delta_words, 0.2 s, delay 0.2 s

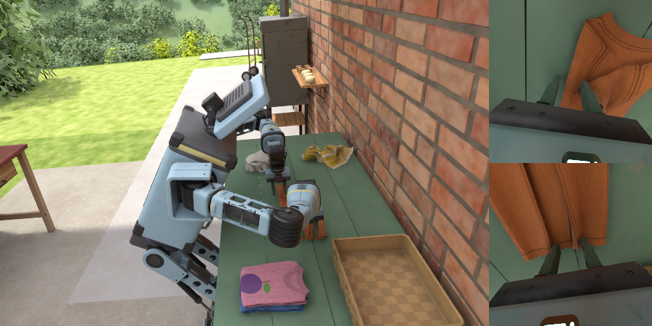R 179 912 1152, 5 100 0, 100 -5 2, 40. L 86 909 1472, 2 100 0, 100 -2 3, 40. Base. Camera 1717, -4 45 89, 100 9 0

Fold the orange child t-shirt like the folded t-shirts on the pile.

R left 26 up 23 near 16 ccw 8 tipleft 2 L left 23 up 23 away 25 ccw 8 B500500500
